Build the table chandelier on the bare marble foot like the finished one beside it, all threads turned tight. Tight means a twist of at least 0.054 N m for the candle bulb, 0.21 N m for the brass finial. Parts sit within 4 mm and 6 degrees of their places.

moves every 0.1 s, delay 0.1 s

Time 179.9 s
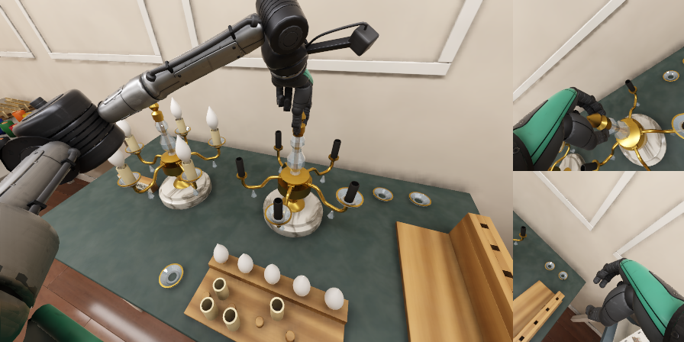C540 R622514304500600500520500598041t515519624i523575625m506575625r490540566l478539560e618509208 L519554352500600500458500409022t516471625i524435626m506435626r490460566l479461560e430533316 E523532

L500500500499554499500i498510497m500507497r500500497l501500497
L500500500499554499500r500500497
L500500500500554499500r500500497l501499498
L500500500500553499500r500500497l500500498e523503506
L500500500500553499500r500500497l500500498
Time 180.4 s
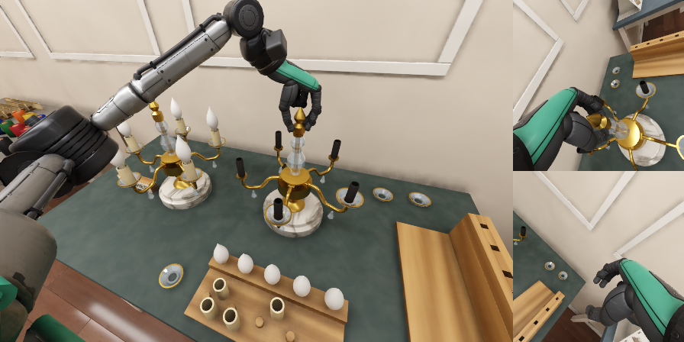C540 R622514304500600500520500598041t515519624i523575625m506575625r490540566l478539560e618509208 L519554352500600500404500471020t516470624i524435626m506435625r490460562l479461556e428539315 E523532

L500500500500553499500
L501500500500553500500r500499497l500499498
L501499500500550500500
L500499499500533500500
Li499508498r499499499l500499498
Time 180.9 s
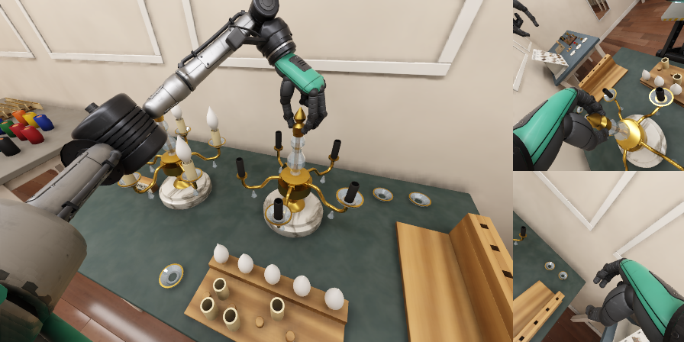C540 R622514304501600500520500598041t515519624i523575625m506575625r490540566l478539560e618509208 L520554353500600499425501566020t516471624i524436626m507436625r490459558l479460553e450535318 E523532

L499499500501502500500
hold
Lr500499499
Lt500490497i499506498m500504498
L500499500500498500500t500497499i500502499m500501499
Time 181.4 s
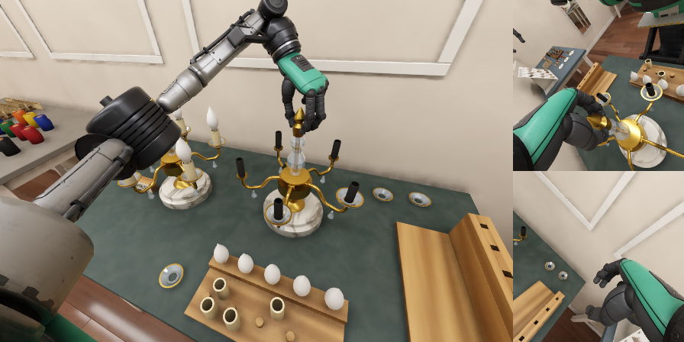C540 R622514304500600500520500598041t515519624i523575625m506575625r490540566l478539560e618509208 L520554353500600500433500574020t515471624i524436626m507436625r490458556l478459551e454534318 E523532

L500499501500494500500t500501500i500499500m500499500r500501501
L499499501500477500500t500501500i500499500m500499500e474505501
L499499500500459500500t500502500i499498500m500499500
L498500499500449500500t500502500i499498500m500498500
L498500499500447500500t500503500i500498500m500497500
